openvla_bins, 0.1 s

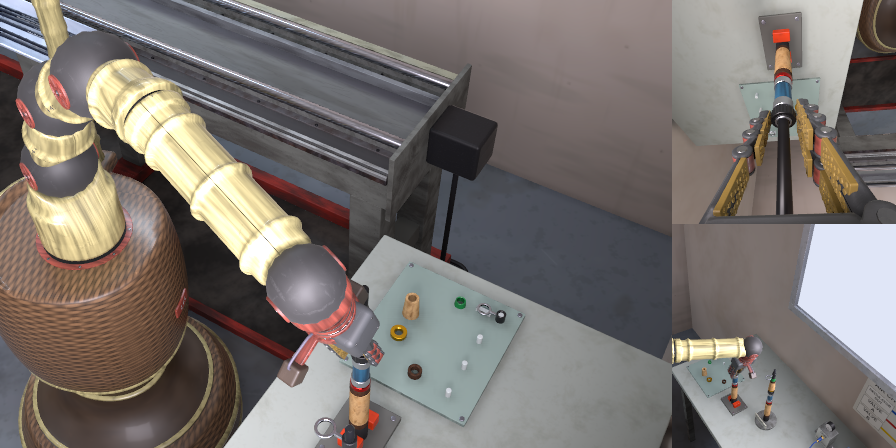R 31 165 1080, 22 37 90, -83 -42 38, 31. Camera 1166, 0 -67 -75

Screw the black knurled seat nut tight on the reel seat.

128 128 128 128 128 128 45
